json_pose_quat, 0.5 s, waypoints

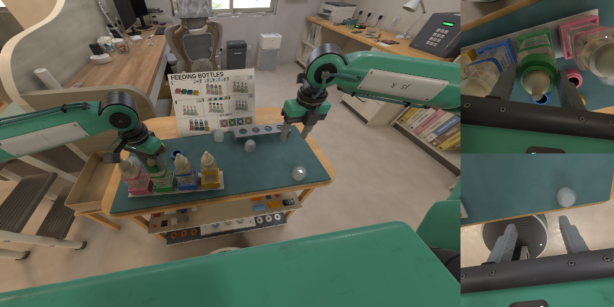R 459 -271 939, 1 0 -100, 1 -100 0, 61. L 473 195 863, 0 0 -100, 48 88 0, 56. Base. Camera 131 -12 1281, 64 -10 -76, -15 -99 0
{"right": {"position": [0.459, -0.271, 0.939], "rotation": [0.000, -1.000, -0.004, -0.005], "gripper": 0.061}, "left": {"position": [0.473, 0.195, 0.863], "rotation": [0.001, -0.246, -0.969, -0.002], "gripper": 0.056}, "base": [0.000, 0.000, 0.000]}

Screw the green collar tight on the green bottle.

{"right": {"position": [0.459, -0.272, 0.939], "rotation": [0.001, -1.000, -0.001, -0.012]}, "left": {"position": [0.473, 0.195, 0.864], "rotation": [0.001, -0.251, -0.968, -0.002], "gripper": 0.071}}
